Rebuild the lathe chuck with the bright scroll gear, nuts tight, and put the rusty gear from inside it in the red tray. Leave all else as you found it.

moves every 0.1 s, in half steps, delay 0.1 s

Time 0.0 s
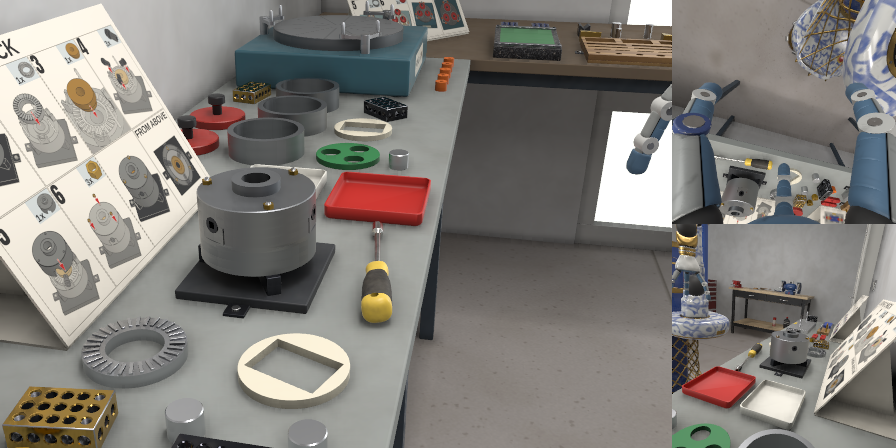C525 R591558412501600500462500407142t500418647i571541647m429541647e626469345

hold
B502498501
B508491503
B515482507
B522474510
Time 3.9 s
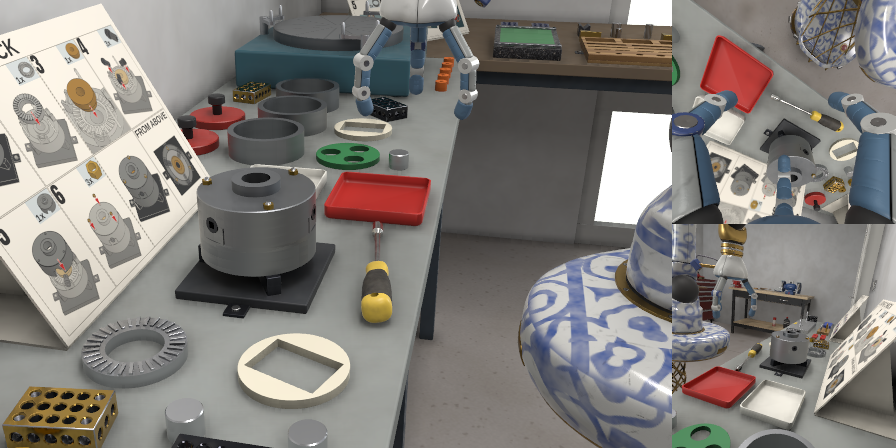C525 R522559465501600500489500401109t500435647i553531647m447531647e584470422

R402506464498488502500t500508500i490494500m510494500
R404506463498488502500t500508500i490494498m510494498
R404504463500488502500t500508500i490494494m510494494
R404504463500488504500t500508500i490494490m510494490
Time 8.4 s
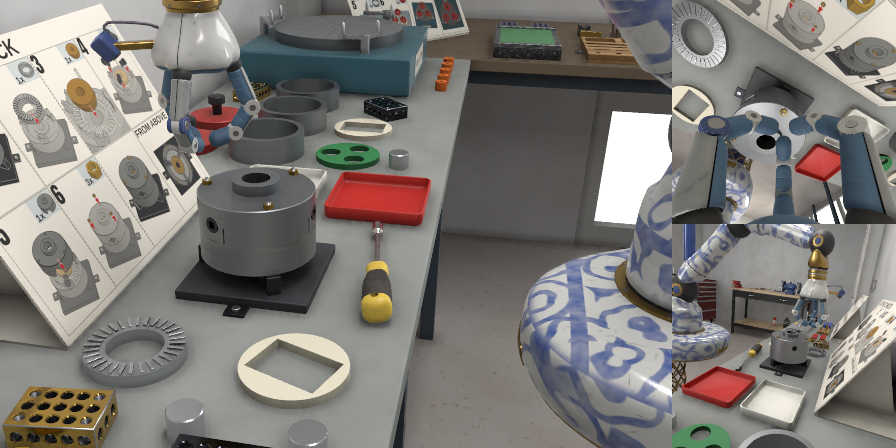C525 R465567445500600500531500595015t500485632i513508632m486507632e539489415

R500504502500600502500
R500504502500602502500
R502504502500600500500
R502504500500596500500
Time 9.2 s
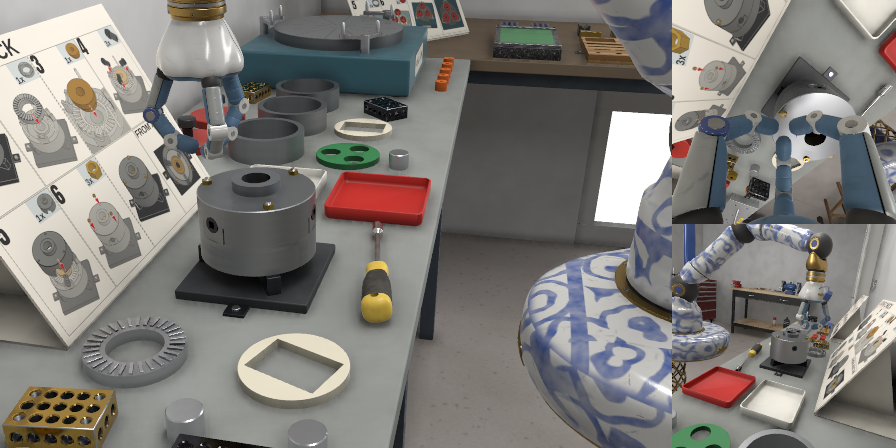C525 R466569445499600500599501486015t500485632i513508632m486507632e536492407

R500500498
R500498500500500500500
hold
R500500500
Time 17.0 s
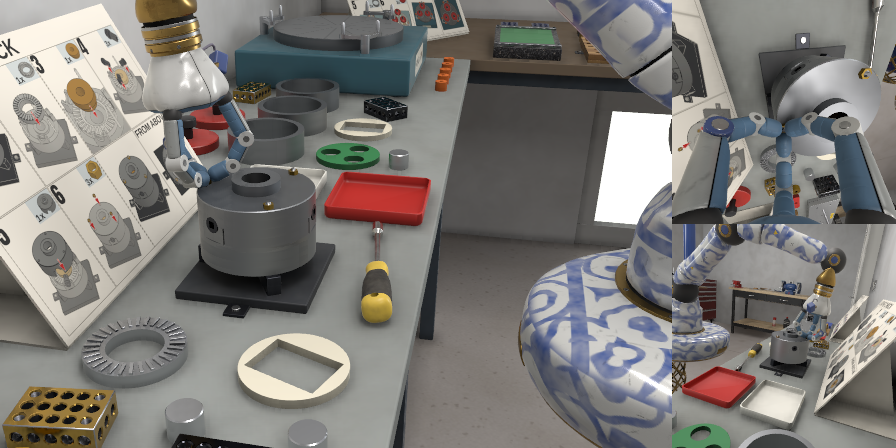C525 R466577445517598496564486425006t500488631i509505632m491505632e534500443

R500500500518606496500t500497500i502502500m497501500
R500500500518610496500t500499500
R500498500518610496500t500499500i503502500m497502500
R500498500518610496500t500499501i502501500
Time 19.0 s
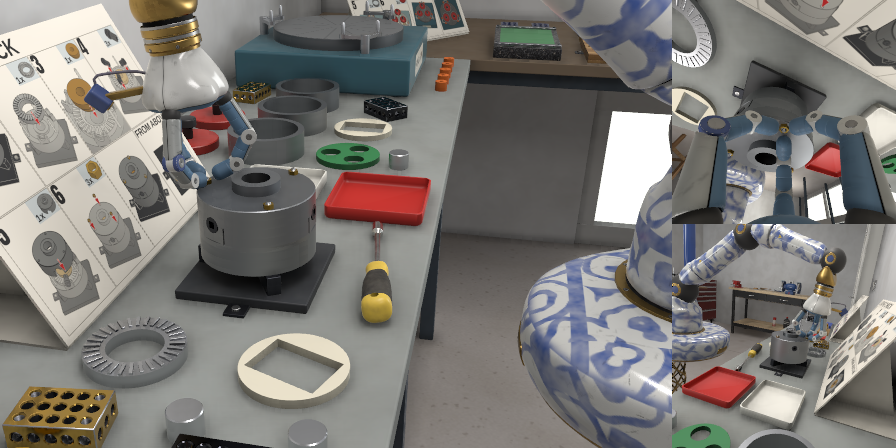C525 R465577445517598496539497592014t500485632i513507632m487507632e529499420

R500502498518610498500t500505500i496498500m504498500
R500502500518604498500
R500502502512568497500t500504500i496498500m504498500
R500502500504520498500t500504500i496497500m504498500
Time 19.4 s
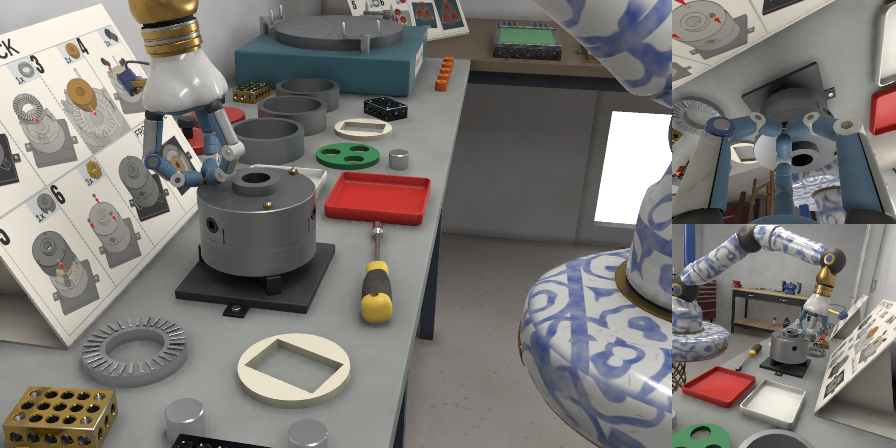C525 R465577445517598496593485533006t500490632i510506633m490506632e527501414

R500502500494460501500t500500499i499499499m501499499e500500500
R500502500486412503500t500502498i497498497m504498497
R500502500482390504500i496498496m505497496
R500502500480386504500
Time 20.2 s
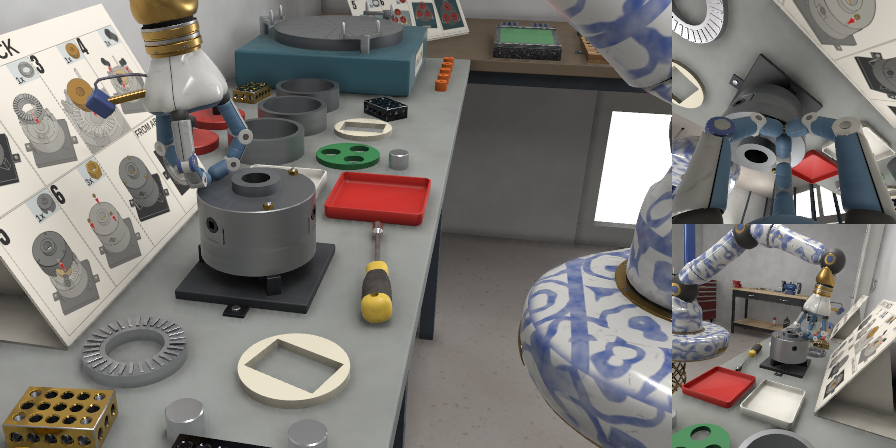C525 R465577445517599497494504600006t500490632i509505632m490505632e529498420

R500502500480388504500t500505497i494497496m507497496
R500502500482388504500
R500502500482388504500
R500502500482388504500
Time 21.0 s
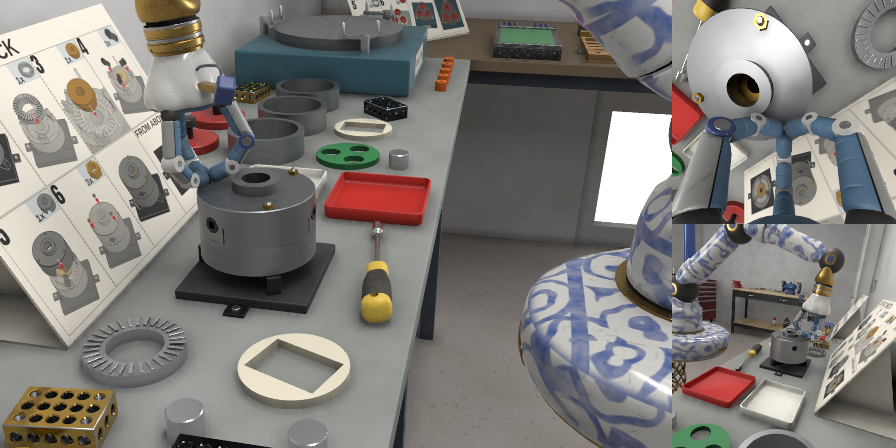C525 R466577445515599497404514476005t500490632i509505632m491505631e533496430

R500504500482388504500
R500504500482388506500
R500504498484388506500
R500504498484386504500
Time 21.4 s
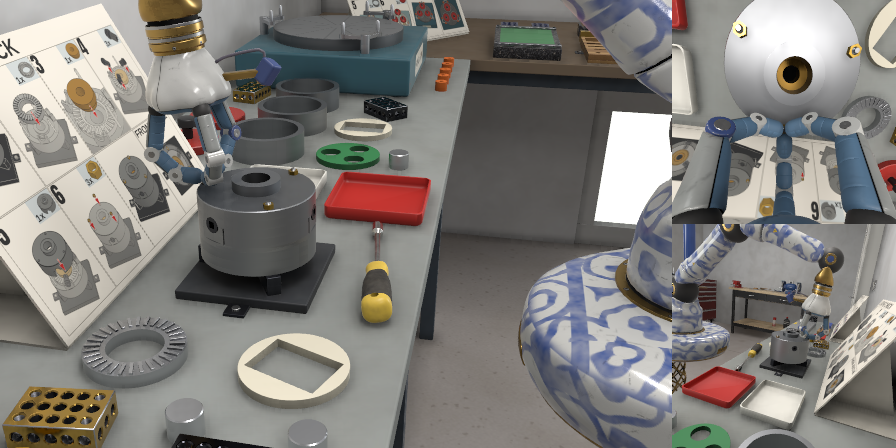C525 R466577445514599497456503410005t500490632i509505632m491506631e534496435

R500504498484386504500
R500504498482388504500
R500504498482388504500
R500504498484392504500
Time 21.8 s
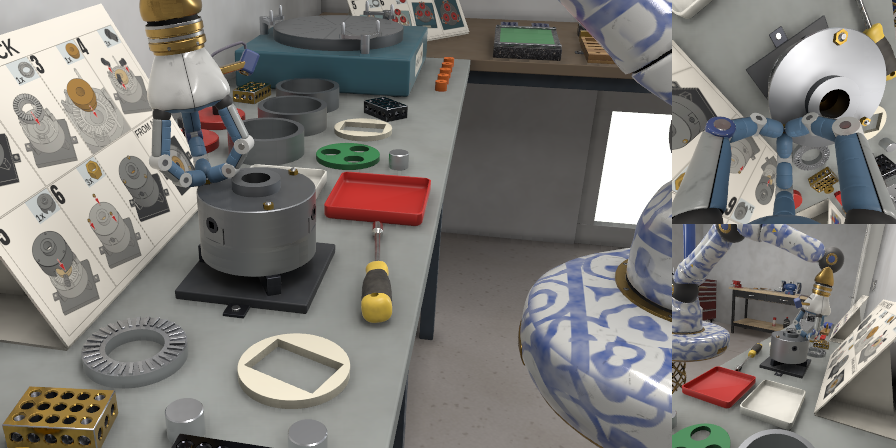C525 R465577445514599497540491409005t500490631i509505632m491506632e535498440

R500504498490430503500i493496495m505496496
hold
hold
R500504498500500500500
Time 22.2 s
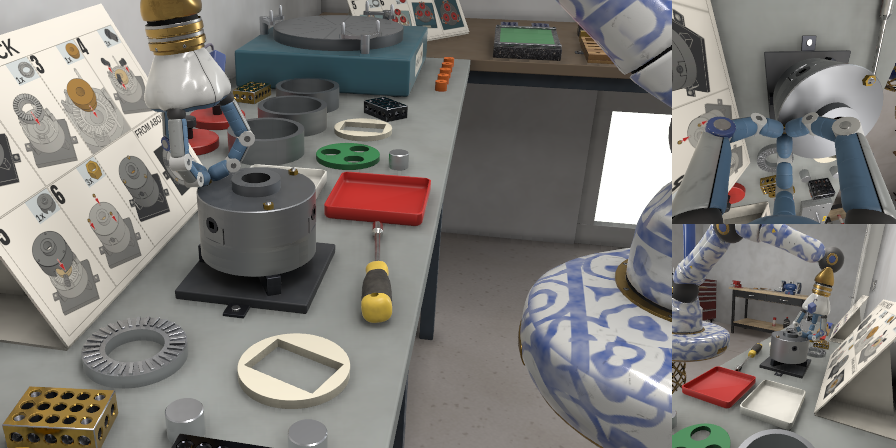C525 R465577445514599497573487433005t500490631i509506632m491506632e535499443

Rt500504498i494497496m504496497
R500502498500506500500t500501499i498499499m502499499
R500502498502518500500t500499500i501500500m499500500
R500500500508554497500i501501500m499501500
R500500500512592497500t500498500i502501500m498501500
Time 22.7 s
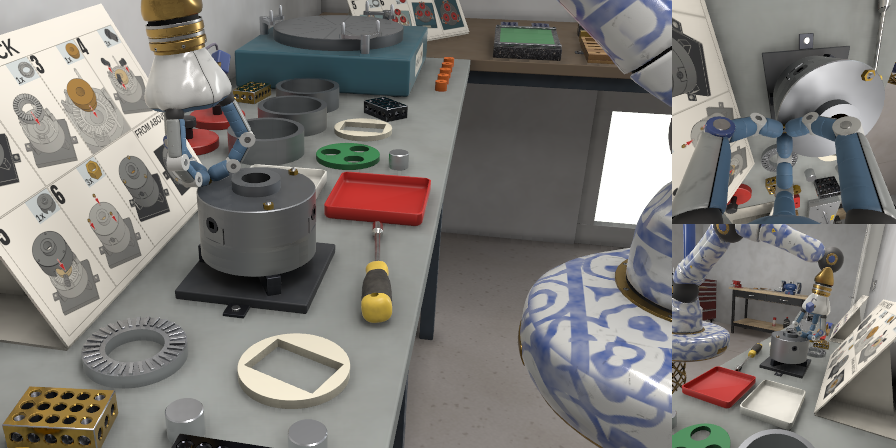C525 R465577445514599497565489425006t500489631i510505632m491506632e535498443

R500498500516608496500t500497500i502502500m497502500
R502498500516610496500t500497500i502502500
R500500500516610496500
R500500500514612497500t500498501m498500501
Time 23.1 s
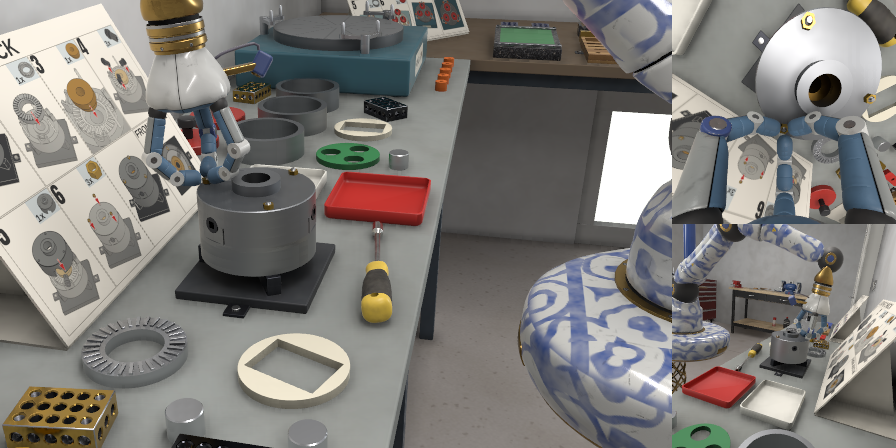C525 R465577445514599497489499401012t500486632i512507632m488508632e535496438

R500498500514610497500
R500498500516610494500i501500501
R500500500516610494500
R500500500516610496500i501500500
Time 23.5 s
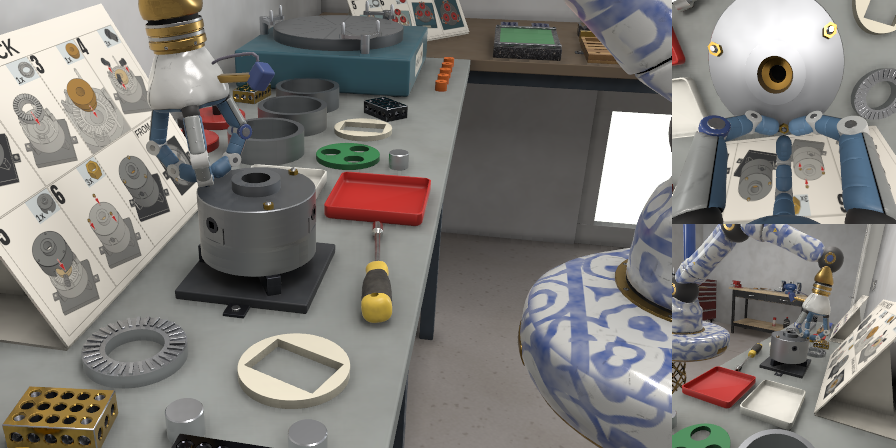C525 R465577445514599497418510443014t500485632i513508633m487507632e534496433

R500498500516610498500
R500500500516610496500
R500500502514612497500
R500500500516610496500
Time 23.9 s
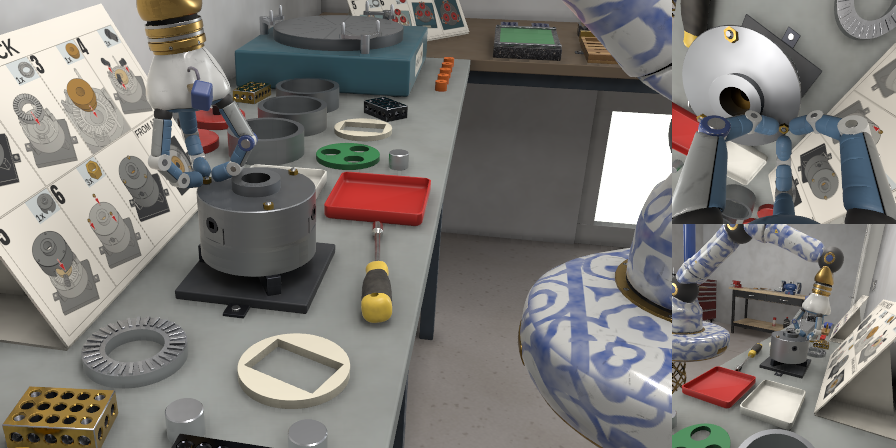C525 R465577445514599497404515525015t500485632i513508632m487507632e533496428

R500500500516610496500
R500500500516610498500
R500498502516610498500
R500498500516610496500
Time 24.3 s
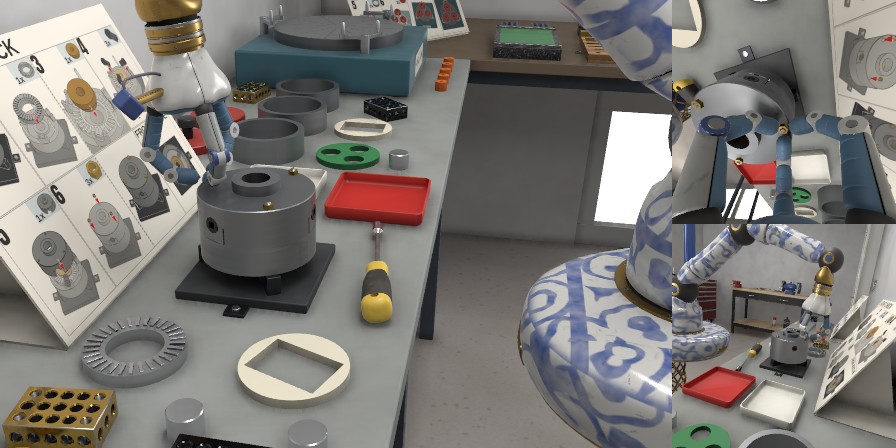C525 R465577445514599497457509590015t500485632i513508632m487507632e532496424

R500500500516610496500
R500500500516610498500
R502500500516610498500
R500500500514610497500t500502500i498499500m502499500
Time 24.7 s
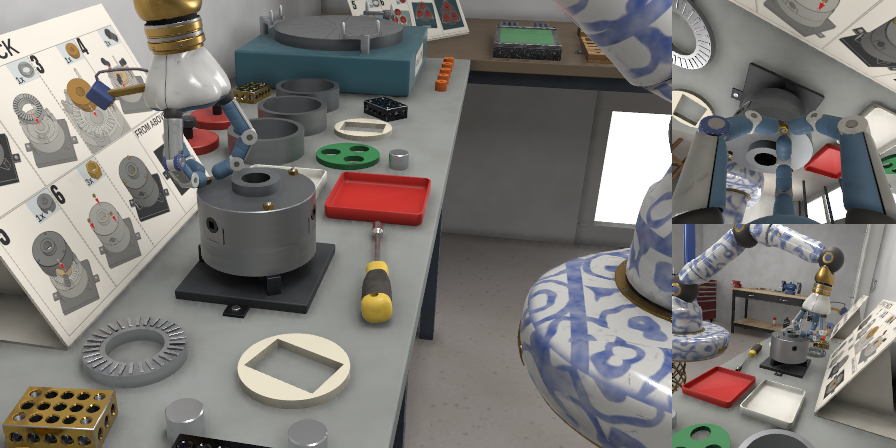C525 R465577445514599497540497592015t500485632i513508632m487507632e530497419

R500502500514610497500t500505500i496498500m504498500
R500504500516606498500m504498500
R500502500510568499500t500505500i496498500m504498500
R500500500502518500500t500499500i496498500m500499500
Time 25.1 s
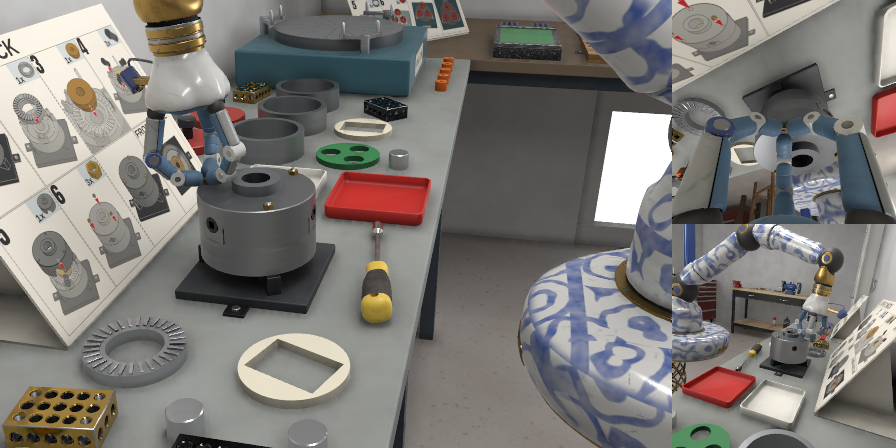C525 R465577445514599497593488536007t500489633i510506632m490506633e529499414

R500502502496460500500t500499500i496498500m499500500
R500502500490412503500t500502499i498499499m503498498
R500502500484392504500t500505498i497498497m506497497
R500502500484386502500
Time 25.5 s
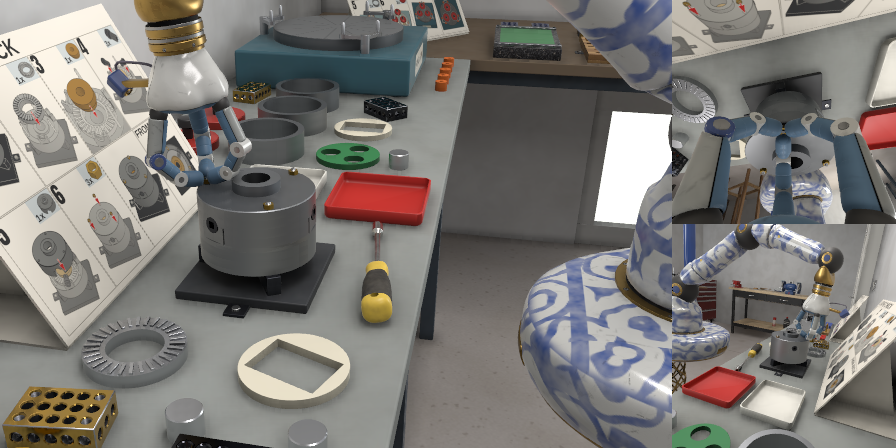C525 R465577445514599497572492569006t500489633i508506633m489505633e529498416

R500502500484386504500e506494516
R500502500484386504500i497497497m505498497
R500502500486386503500t500504497
R500502502484386504500i496497497
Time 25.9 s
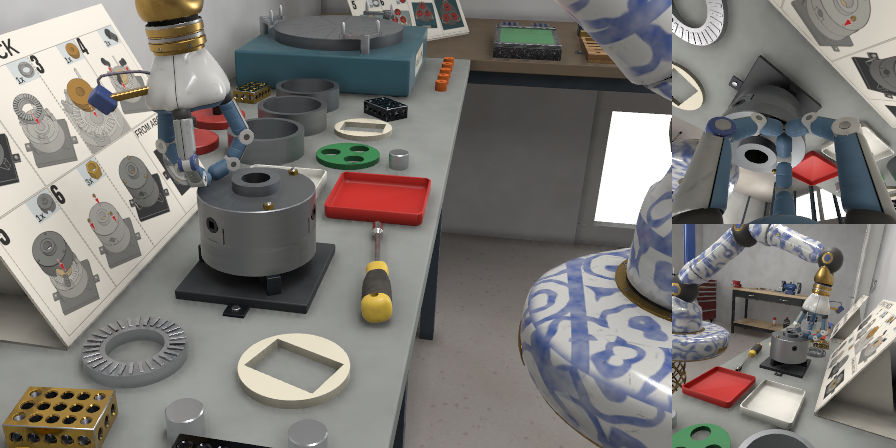C525 R465577445514599498495503600005t500490633i509505632m491506632e531497419

R500502502484384504500
R500502502486386503500
R500502500486386503500
R500504500484386504500
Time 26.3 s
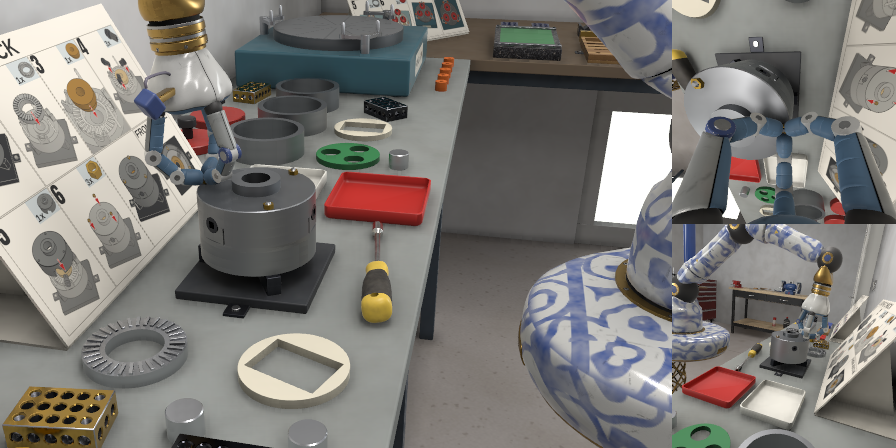C525 R465577445513599498420511559005t500490632i509504632m491506632e533495424

R500504500484386504500t500505497i494498496m504497498
R500504500486386503500
R500504500486386503500t500506496i493497494m505496497
R500504500486386503500
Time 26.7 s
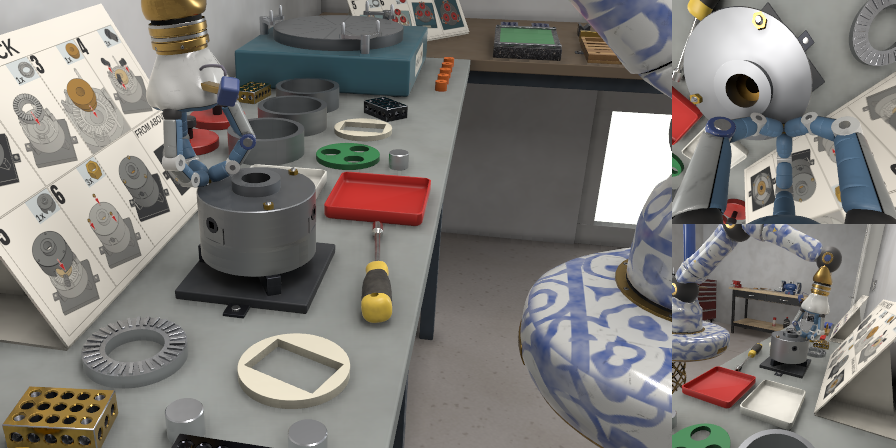C525 R465577445512599498403511476005t500490632i509505632m491506632e534495429

R500504500486386503500
R500504500486386503500
R500504500486386503500
R500504500488386503500
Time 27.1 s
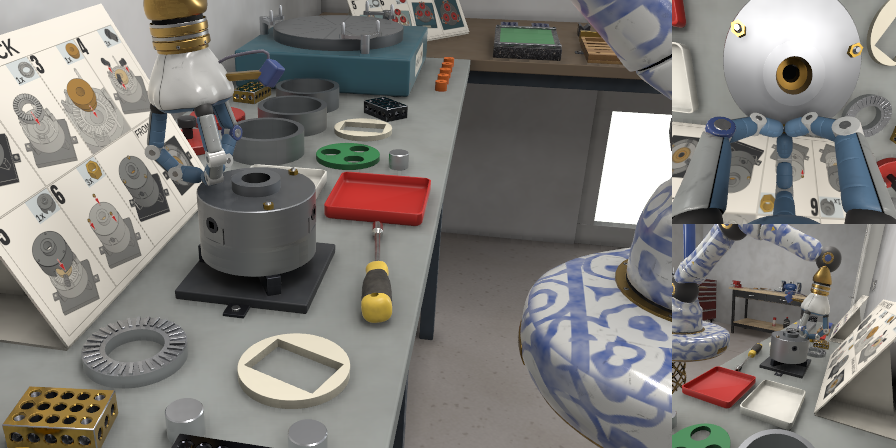C525 R466577445511599497456503410005t500490632i509505632m491506632e535495435

R500504500488386503500
R500504500486386503500
R500504500486386503500
R500504498488390503500
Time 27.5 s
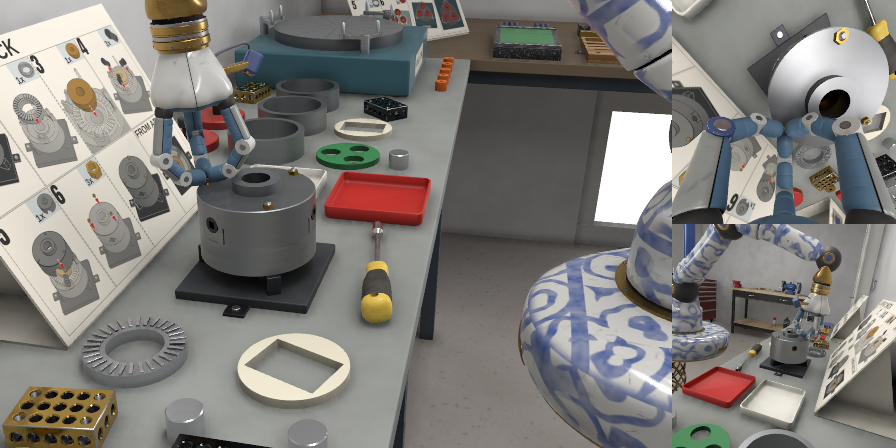C525 R465577445511599497539493408005t500490632i509505632m491506632e536496440

R500504498492428503500
hold
hold
hold
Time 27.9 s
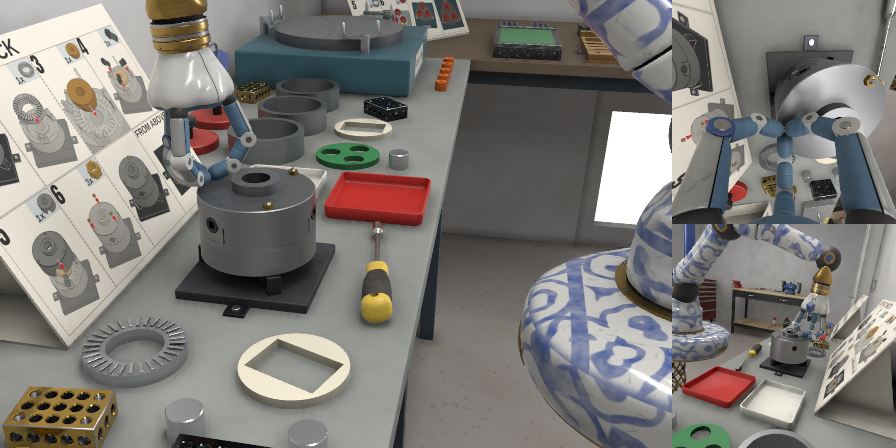C525 R465577445511599498573490433005t500490632i509505632m491506632e537497443

R500502500500506500500t500503498i496497497m503497498
R500502500502520498500t500501500i499500500m501500500
R500500500506556497500t500499500i501500500m499500500
R500500500510592497500t500498500i502501500m498501500
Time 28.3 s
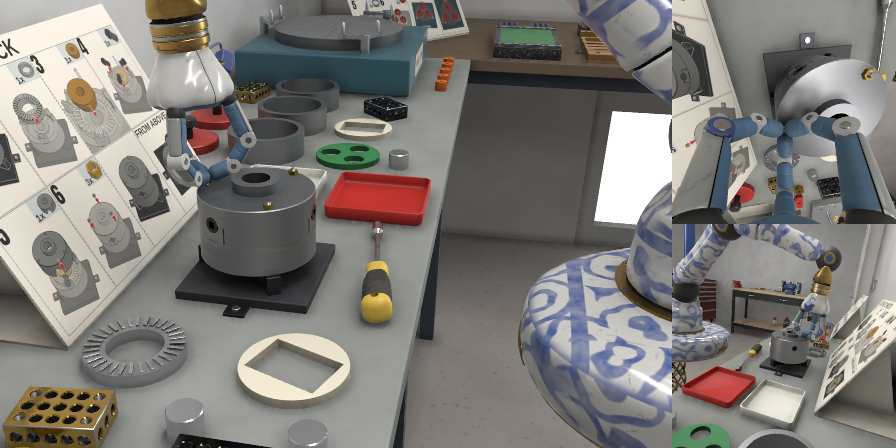C525 R465577445511599497564491424005t500490632i509505632m491506632e537497443

R500500500512608497500t500497500i502502500m497501500
R500498500512612497500t500497500i503502500m497502500
R500498500512612497500m498501500
R500500500514610497500t500498500
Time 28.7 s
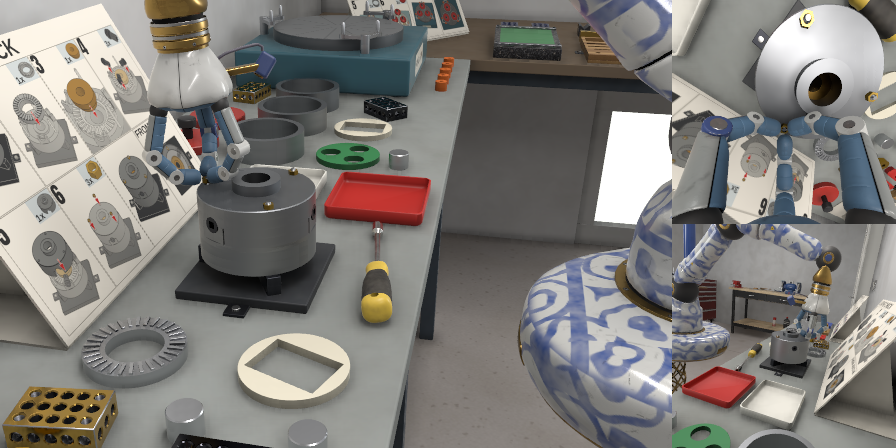C525 R465577445511599497487499401011t500487632i512507632m488508632e536495438

R500500500514610497500m499500500
R500498500512612497500
R500498500512610497500t500499501m499500501
R500500500512610497500
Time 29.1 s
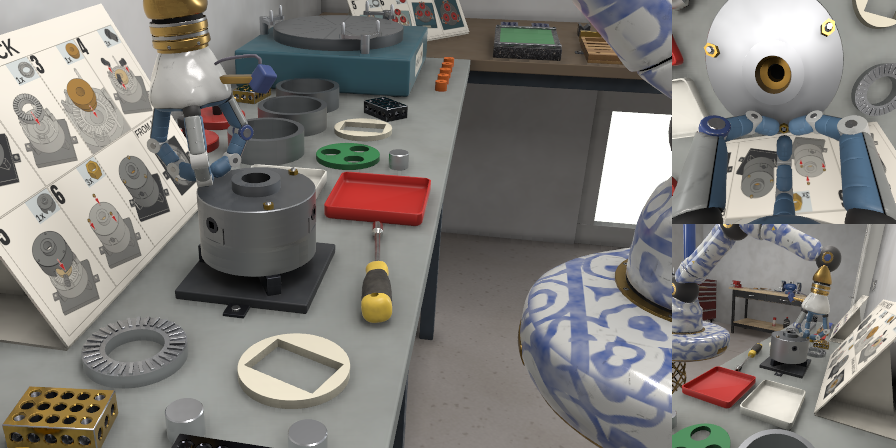C525 R465577445511599498417508445014t500485632i513507632m487508632e535494433

R500500500512610497500
R500500502512610499500
R500500500512612499500
R500498500512612497500
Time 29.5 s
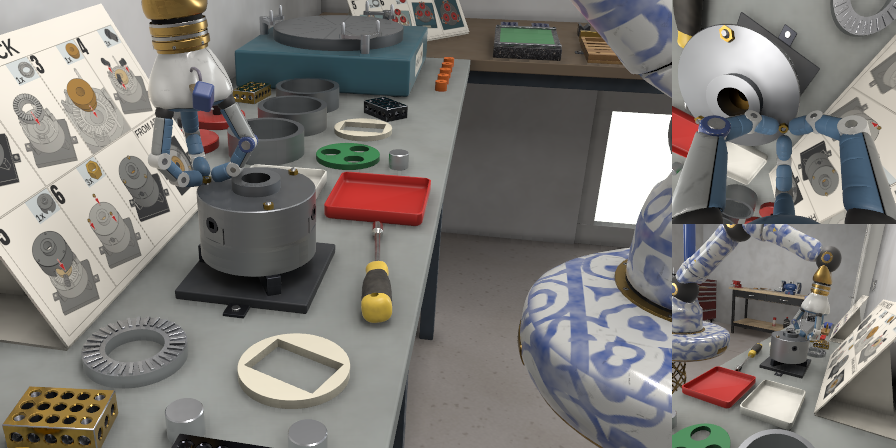C525 R465577445511599498404511527015t500485633i513507632m487508633e534494428

R500500500512610497500
R500500500512610497500
R502500502512610497500
R500500502514610499500
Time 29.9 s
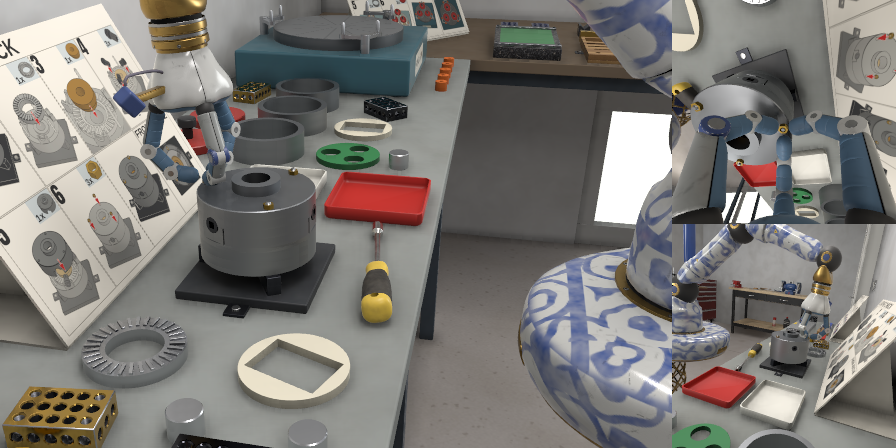C525 R465577445512599497468506595015t500485633i513507632m487508633e533495422

R500500500514612499500
R500498498512612497500
R500498500512610497500
R500500500512610499500t500503500i498499501m503498500
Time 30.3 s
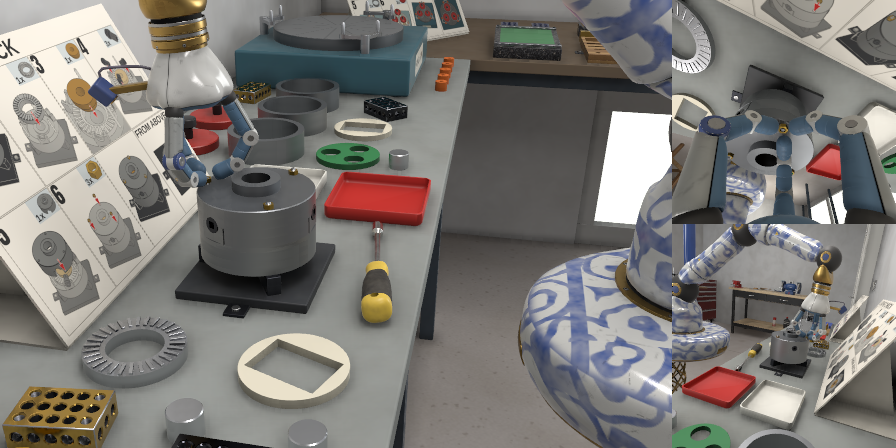C525 R465577445512599497542497591015t500485633i513507632m487508633e531496418

R502502500512610499500t500505500i496498501m505497500
R500504500512602499500t500505500i496498500
R500504500508564499500t500505500i495497500m505497500
R500502500502514500500t500500499i495497500m500499500
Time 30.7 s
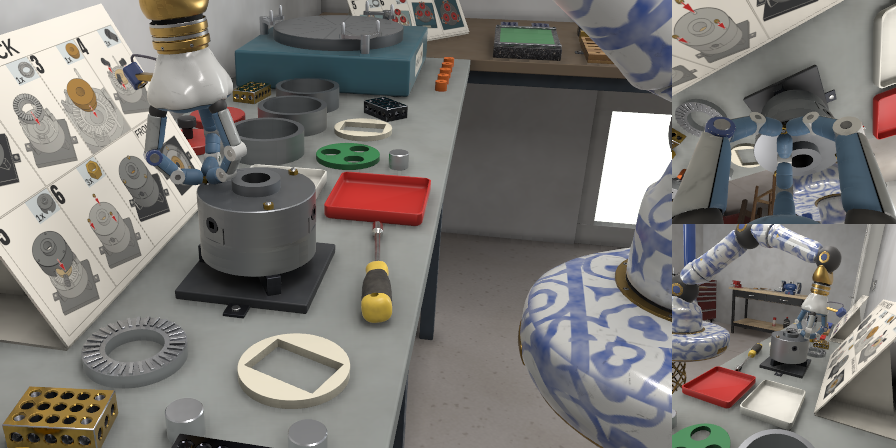C525 R465577445511599498594490532006t500489633i509505633m491507633e530497413

R500502502496454500500t500501499i499499499m501498499
R500504500490408501500t500503497i496498496m504496496
R500504500488388501500t500505498m506497496
R500502500488384503500
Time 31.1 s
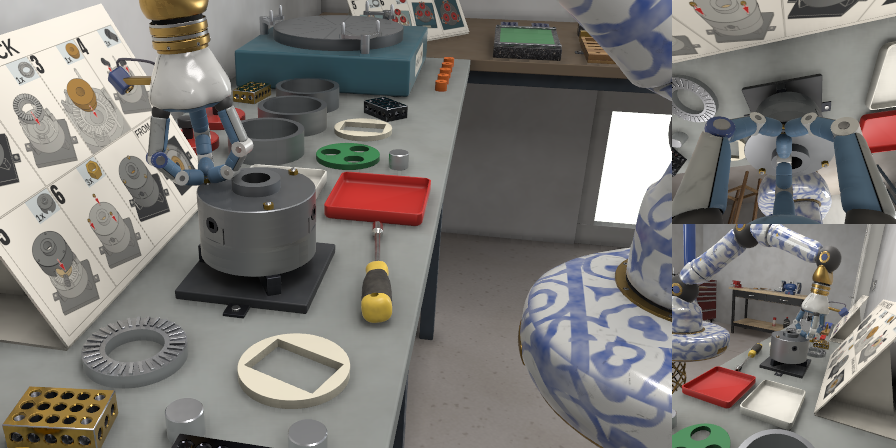C525 R465577445511599498571494570006t500489633i508505633m490506633e531497415

R500502500488384503500
R500502502488386501500t500504497i496497497
R500504502488384501500
R500504502488384503500
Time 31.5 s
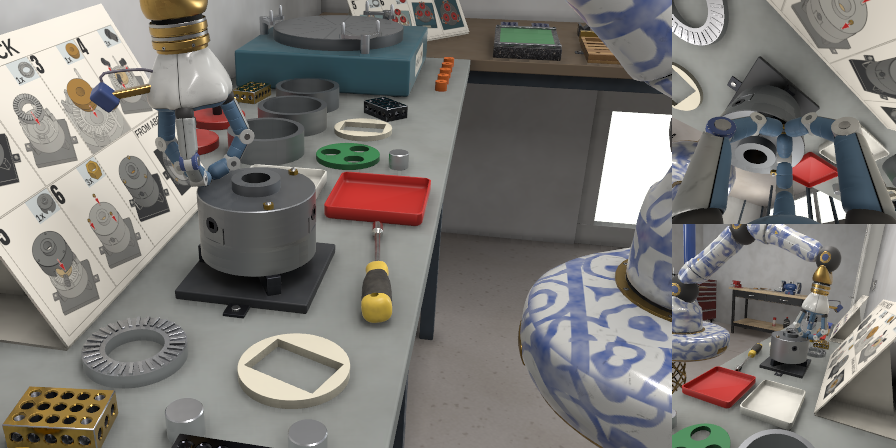C525 R465577445511599498492502600006t500489633i509505632m491506632e532495420

R500502502488384503500
R500502502488384503500
R500504502488384503500
R500504502488386501500
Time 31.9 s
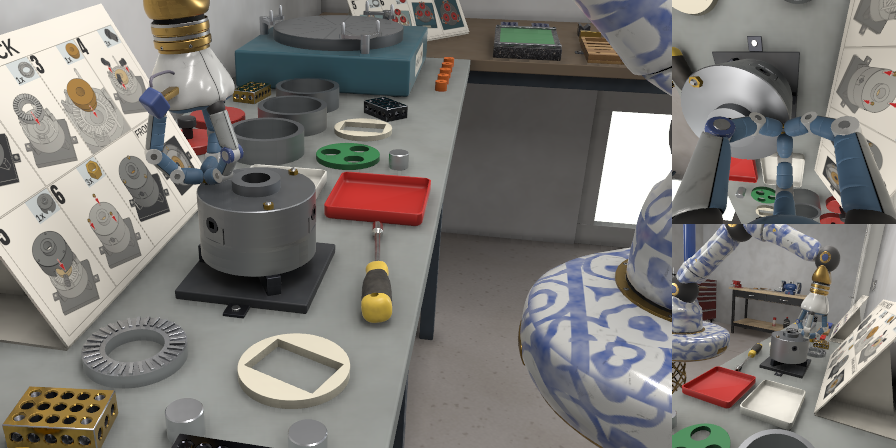C525 R465577445510600498419509558005t500489633i509504632m491506632e534494425

R500504500488386501500i495499497m503497499
R500504500488384503500
R500504502490384503500
R500504502490384503500
